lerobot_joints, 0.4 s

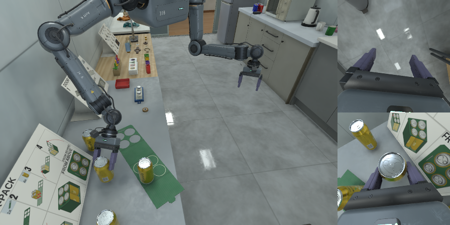R joints -4 78 -59 94 9 -52 -52, 300 -637 114, 38 -61 -70, -85 -52 0, 65. L joints 5 -6 9 98 15 -98 83, 466 266 170, 9 -14 -99, -96 -29 -5, 94. Torso joints 648. Base. Camera 843 -756 784, -57 53 -63, 70 72 -2
{"right_j1.pos": -4.4, "right_j2.pos": 77.8, "right_j3.pos": -59.3, "right_j4.pos": 94.4, "right_j5.pos": 9.5, "right_j6.pos": -51.7, "right_j7.pos": -52.1, "right_grip.pos": 69, "left_j1.pos": 4.6, "left_j2.pos": -6.1, "left_j3.pos": 9.4, "left_j4.pos": 98.0, "left_j5.pos": 14.8, "left_j6.pos": -98.1, "left_j7.pos": 82.8, "left_grip.pos": 100, "t1.pos": 648.1, "forward.pos": 0.0, "left.pos": 0.0, "turn_left.pos": 0.0}

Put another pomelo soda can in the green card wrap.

{"right_j1.pos": -1.7, "right_j2.pos": 75.5, "right_j3.pos": -61.2, "right_j4.pos": 106.9, "right_j5.pos": 15.7, "right_j6.pos": -65.1, "right_j7.pos": -60.9, "right_grip.pos": 59, "left_j1.pos": 4.7, "left_j2.pos": -6.1, "left_j3.pos": 9.4, "left_j4.pos": 98.0, "left_j5.pos": 14.8, "left_j6.pos": -98.1, "left_j7.pos": 82.8, "left_grip.pos": 100, "t1.pos": 648.1, "forward.pos": 0.0, "left.pos": -0.1, "turn_left.pos": 0.0}
